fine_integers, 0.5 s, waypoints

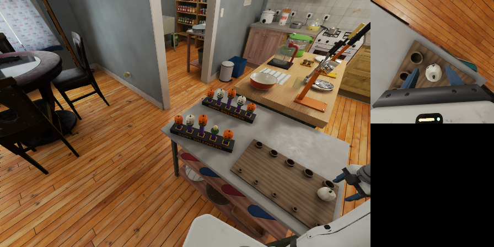R 533 -312 92, 0 0 -100, -92 -39 0, 68. Base. Camera -3 187 745, 63 33 -71, 46 -89 0
53327,-31239,9170,-26141,17354,-32,6823,0,0,0

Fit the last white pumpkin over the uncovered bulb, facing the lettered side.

52143,-28730,8632,-23299,21028,-64,6823,3,0,5
